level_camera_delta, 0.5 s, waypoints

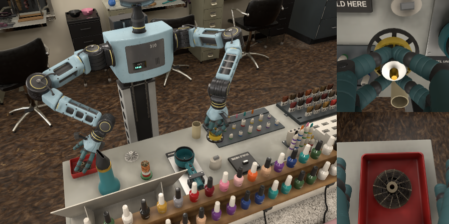R -425 867 806, -63 74 -22, -32 0 95, 112, tips 19 -63 134, 19 69 131, -19 63 133, -19 -63 133. L 180 772 868, 0 100 0, -94 0 -35, 0, tips 20 5 128, 19 -7 129, -19 -9 129, -19 10 130. Base. Camera 929, -2 61 79, 100 4 0

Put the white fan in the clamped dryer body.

R510492502501497499500t500501498i500492499m500497498r500503498 L500500500500500500500t498488493i500526484m500525485r500470482 B500500500
